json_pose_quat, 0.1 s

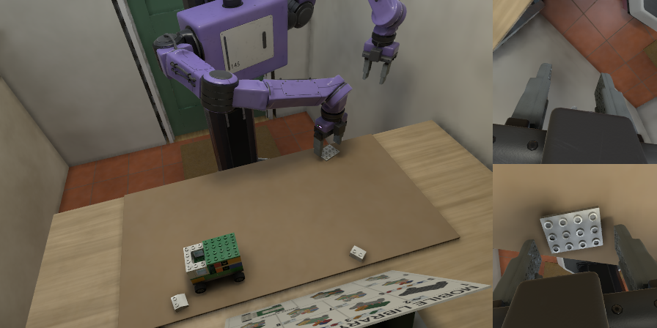R 459 76 45, 0 -1 -100, 6 -100 1, 80. L 396 328 175, 0 0 -100, -95 -30 0, 48. Base. Camera 989 -496 754, -63 31 -71, 53 84 -10
{"right": {"position": [0.459, 0.076, 0.045], "rotation": [0.004, 1.000, 0.029, -0.002], "gripper": 0.080}, "left": {"position": [0.396, 0.328, 0.175], "rotation": [0.001, 0.807, -0.590, -0.002], "gripper": 0.048}, "base": [0.000, 0.000, 0.000]}

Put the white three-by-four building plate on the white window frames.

{"right": {"position": [0.459, 0.077, 0.043], "rotation": [0.001, 1.000, 0.029, -0.001]}}
